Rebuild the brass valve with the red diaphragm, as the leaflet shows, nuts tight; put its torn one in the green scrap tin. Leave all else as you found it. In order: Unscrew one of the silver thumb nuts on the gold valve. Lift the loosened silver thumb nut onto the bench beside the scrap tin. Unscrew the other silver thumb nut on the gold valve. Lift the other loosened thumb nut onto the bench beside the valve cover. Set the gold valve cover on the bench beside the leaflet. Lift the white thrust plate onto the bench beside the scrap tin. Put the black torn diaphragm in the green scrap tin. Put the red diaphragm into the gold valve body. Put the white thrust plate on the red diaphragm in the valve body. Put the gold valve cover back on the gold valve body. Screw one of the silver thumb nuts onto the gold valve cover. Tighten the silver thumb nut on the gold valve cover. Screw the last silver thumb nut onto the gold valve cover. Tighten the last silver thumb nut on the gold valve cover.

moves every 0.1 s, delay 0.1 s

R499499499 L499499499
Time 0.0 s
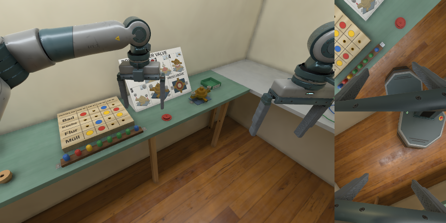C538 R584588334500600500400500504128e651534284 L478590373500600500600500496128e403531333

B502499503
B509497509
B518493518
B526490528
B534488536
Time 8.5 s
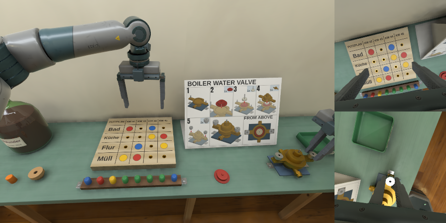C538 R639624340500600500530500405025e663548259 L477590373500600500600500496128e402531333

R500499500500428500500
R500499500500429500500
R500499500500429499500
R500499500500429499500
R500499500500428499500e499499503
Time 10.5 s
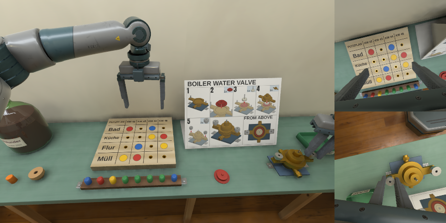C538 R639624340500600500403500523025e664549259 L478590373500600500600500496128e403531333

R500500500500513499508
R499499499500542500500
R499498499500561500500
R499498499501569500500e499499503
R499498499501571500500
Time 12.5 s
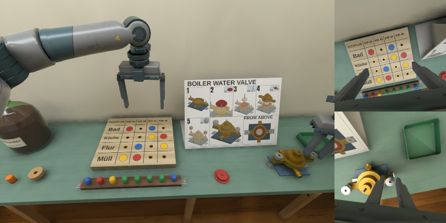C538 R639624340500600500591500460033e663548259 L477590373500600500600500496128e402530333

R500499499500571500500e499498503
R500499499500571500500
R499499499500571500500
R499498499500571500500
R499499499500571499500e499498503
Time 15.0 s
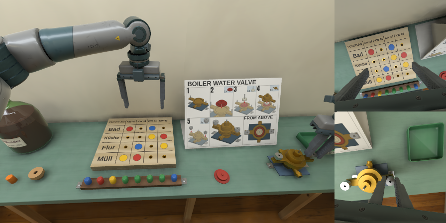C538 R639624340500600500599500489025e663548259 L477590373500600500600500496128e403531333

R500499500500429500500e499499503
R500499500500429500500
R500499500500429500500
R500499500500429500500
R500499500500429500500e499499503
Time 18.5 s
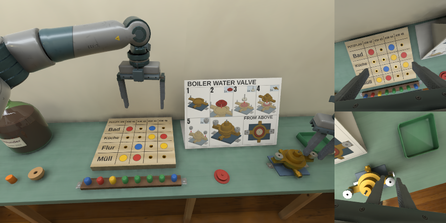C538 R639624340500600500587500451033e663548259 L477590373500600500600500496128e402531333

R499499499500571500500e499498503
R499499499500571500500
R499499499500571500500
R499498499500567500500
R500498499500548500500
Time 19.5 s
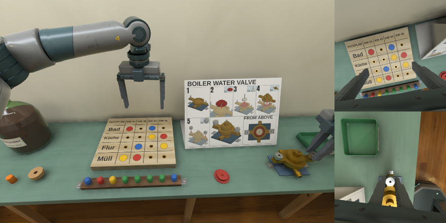C538 R639624340500600500500500400026e663547259 L477590373500600500600500496128e402531333

R499499500500429500500
R499499500500429500490e499499503
R499499499500429500500
R499499499500429500500
R499499499500429500500
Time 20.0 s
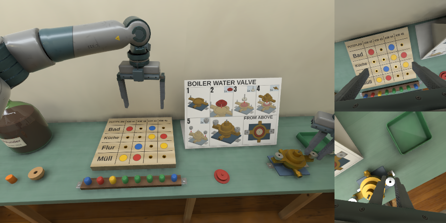C538 R639624340500600500586500450026e663548259 L477590373500600500600500496128e402530333

R499499499500429500500
R500499499499429499500e499498503
R500499499499429499500
R500499499499429499500
R500499499500429499500
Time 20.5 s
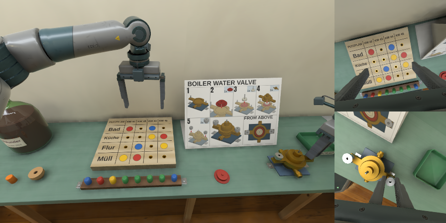C538 R639624340500600500587500550026e663548259 L477590373500600500600500496128e403530333

R500499499500429500500e499499503
R500499500500429500500
R500500500500429499500
R500500500500429499500
R500500500500429499500e499499503
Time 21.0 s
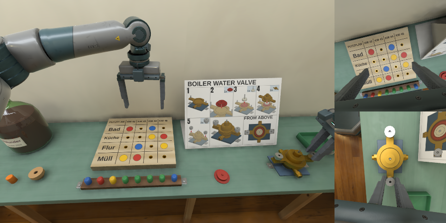C538 R639624340500600500501500600026e664548259 L478590373500600500600500496128e403531333

R501500500500429499500
R501500500500429499500
R501500500500429499500
R500500500500429499500
R500500500500433499500e499499503
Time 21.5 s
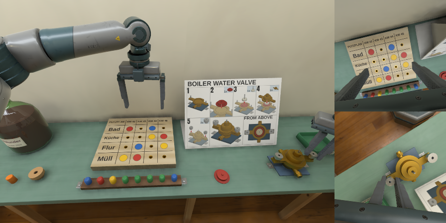C538 R639624340500600500414500551026e664549259 L478590373500600500600500496128e403531333

R500500500500452499500
hold
hold
hold
hold
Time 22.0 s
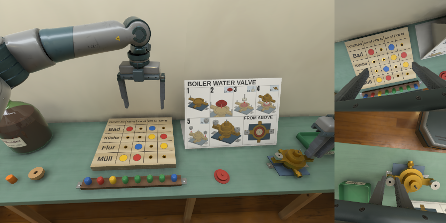C538 R639624340500600500400500501026e664548259 L478590373500600500600500496128e403531333

hold
R500500501500523499510
R500500501500547499507
R499499500500564499500
R499498499501569500500e499496502
R499498499501570500500
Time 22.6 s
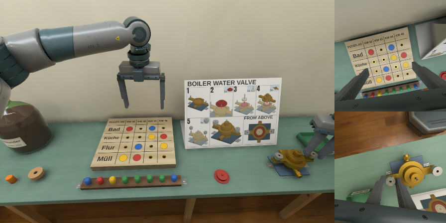C538 R639624340501600500409501541033e663549259 L477590373500600500600500496128e402531333

R499498499501571500500
R499499499500571500500
R499499499500571500500
R499499499501571500500
R499498499501571500500e499499503
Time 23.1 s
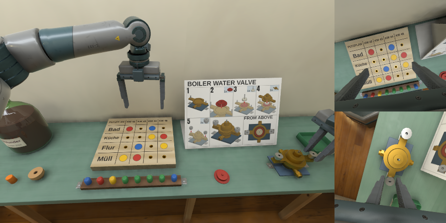C538 R639624340500600500489500599033e663548259 L477590373500600500600500496128e402531333

R499498499501571500500
R499498499501571500500
R499499499500571500500
R499499499500571500500e499498503
R499499499501571500500
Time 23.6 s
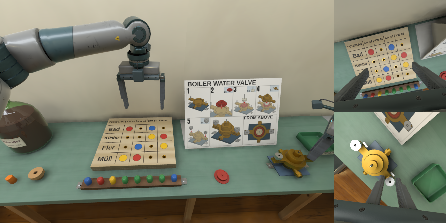C538 R639624340501600500581499559033e663548259 L477590373500600500600500496128e402531333

R499498499501571500500
R499498499501571500500
R499499499500571500500e499499503
R499499499500571500500
R499499499500571500500
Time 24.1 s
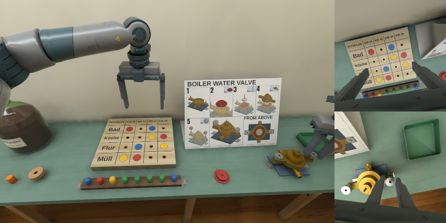C538 R639624340500600500592500460033e663548259 L477591373500600500600500496128e402531333

R499498499501571500500e499499503
R500499499501571500500
R499498499500571500500
R499499499500571500500e499498503
R499499499500571500500
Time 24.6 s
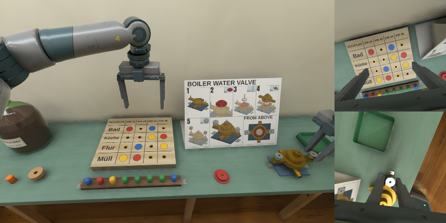C538 R639624340500600500511500401033e663548259 L477590373500600500600500496128e402531333

R499499500500567500500
R499498499500547500500
R499498499500522500485
R499498499500486500500
R499499499500457500500e499499503
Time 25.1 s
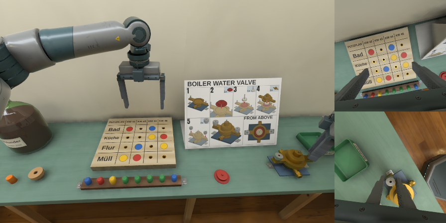C538 R639624340500600500436500424033e663548259 L477590373500600500600500496128e402531333

R500499500500438499500
R500499500500431499500
R500499500500429499500
R500499500500429500490e499499503
R500499500500429500500
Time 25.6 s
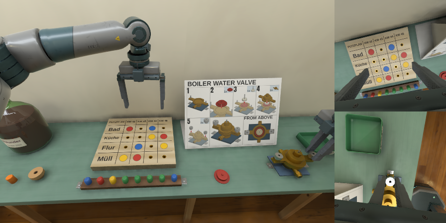C538 R639624340500600500510500401025e663548259 L477590373500600500600500496128e403531333

R500499500500429500500
R500499500500429500500
R500499500500429499500e499499503
R500499500500429499500
R500499500500429499500
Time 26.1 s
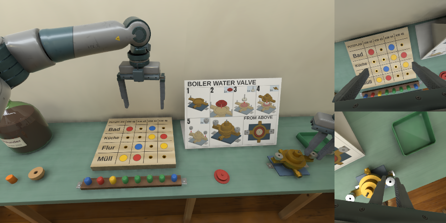C538 R639624340500600500591500459025e663548259 L477590373500600500600500496128e402531333

R500499500500429500500
R500499500500429500500e499499503
R500499500500429500500
R500499500500428499500
R500499500500428499500
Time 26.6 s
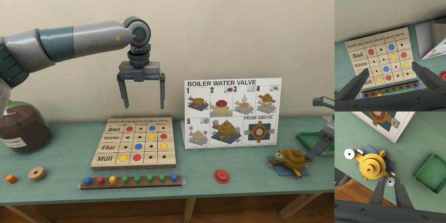C538 R639624340500600500582500558025e663548259 L478590373500600500600500496128e403531333

R500499500500429500500e499499503
R500499500500429500500
R500499500500429500500
R500499500500429499500
R500499500500429499500e499499503
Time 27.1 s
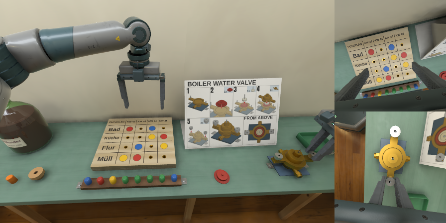C538 R639624340500600500491500600025e664549259 L478590373500600500600500496128e403531333

R500499500500429499500
R500499500500429499500
R500499500500429499500
R500499500500432499500e499499503
R500499500500452499500
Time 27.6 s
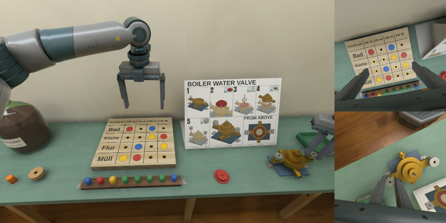C538 R639624340500600500409500542025e664549259 L477590373500600500600500496128e402531333

R500499500500478499510
R500499500500514499508
R499500499500543499500
R499499499500561500500
R499498499501568500500e499497502
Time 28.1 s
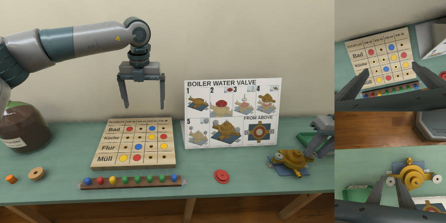C538 R639624340501600500403501523033e663549259 L477591373500600500600500496128e402531333

R499498499501570500500
R499498499501571500500
R499499499500571500500
R499499499500571500500
R499499499501571500500e499498503
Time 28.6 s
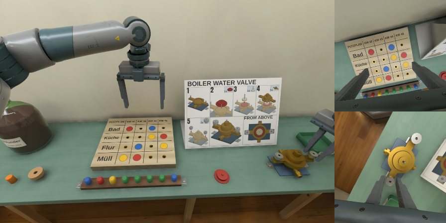C538 R639624340501600500469500595033e663548259 L477590373500600500600500496128e402530333

R499499499501571500500
R499498499501571500500
R499499499501571500500
R499499499501571500500
R499499499500571500500e499499503
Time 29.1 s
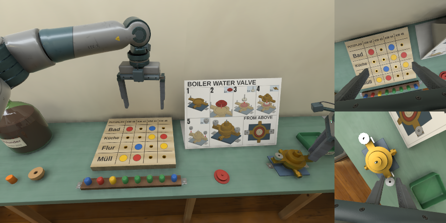C538 R639624340501600500566499575033e663548259 L477590373500600500600500496128e402531333

R499498499500571500500
R499498500501571500500
R499498499501571500500e499499503
R499499499501571500500
R499499499501571500500
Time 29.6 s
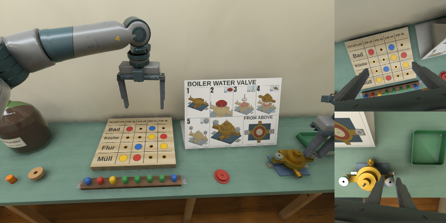C538 R639624340501600500598499480033e663548259 L477590373500600500600500496128e402531333

R499499499500571500500e499498503
R499499499500571500500
R499498499500571500500
R499498499501571500500
R500498499501567500500e499497502
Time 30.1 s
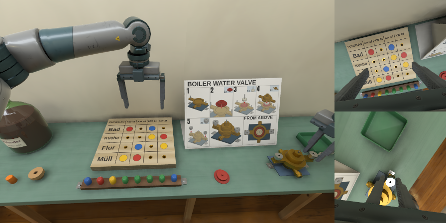C538 R639624340500600500531500405033e663548259 L477590373500600500600500496128e402531333

R500499499500548500500
hold
R499499499500509500500
hold
R499498499
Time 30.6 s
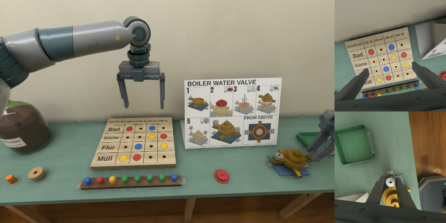C538 R639624340500600500470500405033e663547259 L477590373500600500600500496128e402530333

hold
R499498500500487500485
R499499500500465500500
R499499500500445499500
R499499500500434499500
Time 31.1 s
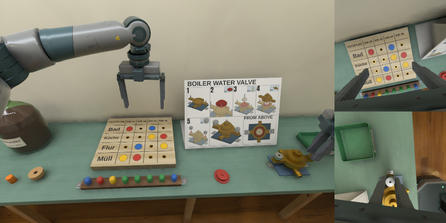C538 R639624340500600500483500401026e663547259 L477590373500600500600500496128e402530333

R499499500500430500500
R499499500500429500490e499499503
R499499499500429500500
R499499499499429500500
R499499499499429500500
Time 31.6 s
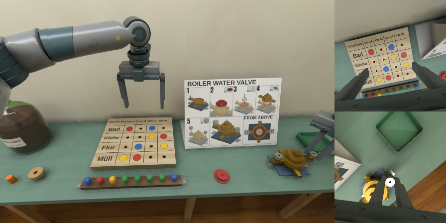C538 R639624341500600500574500433026e663548259 L477590373500600500600500496128e402531333

R499499499499429500500e499499503
R500499499500429499500
R500499499500429499500
R500499499500429499500
R500499499500429499500e499498503
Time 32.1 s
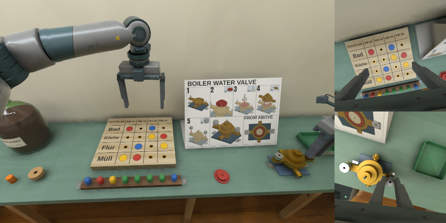C538 R639624340500600500595500530026e663548259 L477590373500600500600500496128e402530333

R500499499500429499500
R500499500500429499500
R500499500500429499500
R500499500500429499500
R500499500500429499500e499499503
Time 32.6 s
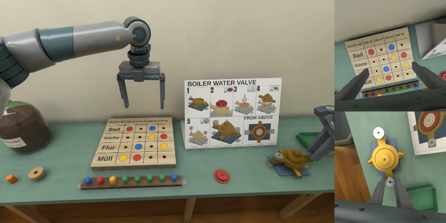C538 R638624340500600500522500598026e664548259 L478590373500600500600500496128e403531333

R501499500500429499500
R501499500500429499500
R501499500500429499500
R500499500500429499500e499498503
R500499500500429499500
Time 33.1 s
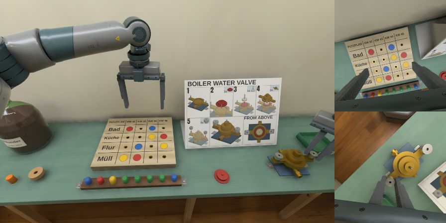C538 R639624340500600500426500568026e664549259 L478590373500600500600500496128e403531333

R500498500500441500500
R500497500500464500500
R500496500501484500500
R500496500501495499500
hold
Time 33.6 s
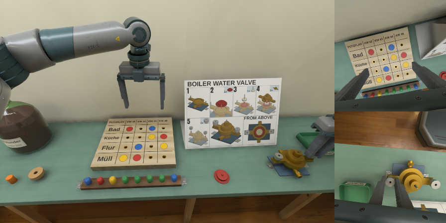C538 R639624340500600499400500501026e663548259 L477591373500600500600500496128e402531333

hold
hold
R499489500
R500481500501504500500
R504478499501522500500
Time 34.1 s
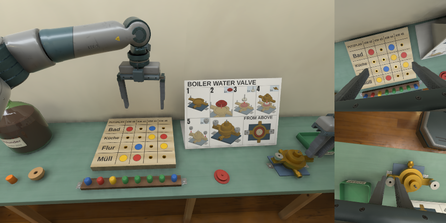C538 R639622340500600500400500500026e663548259 L477591373500600500600500496128e402531333

R509482498500542500500
R516490496500556500500e501498495
R522497495500561500500e501500496
R524503495500563500500e502502492
R524508495500563500500e502504493
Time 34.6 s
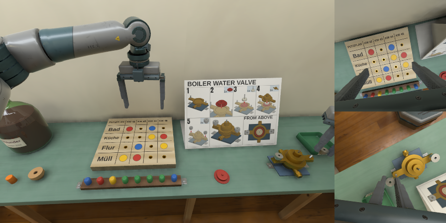C538 R645617339500600500421500561026e664547256 L477590373500600500600500496128e402531333

R522513495501563499500e501503496
R520517495501563499500
R516521496501564499500
R513523497501564500500
R509524498501564500500
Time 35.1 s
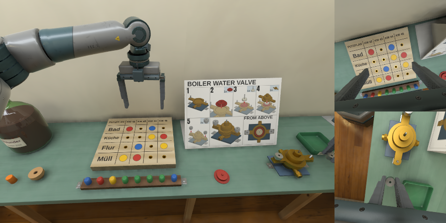C538 R654625338501600500503500600026e665549253 L477590373500600500600500496128e402531333

R506524498501563500500
R503521498501563500500e499503503
R501517498501560500500e499502505
R500514499501543500500e499501505
R499512499500523500500
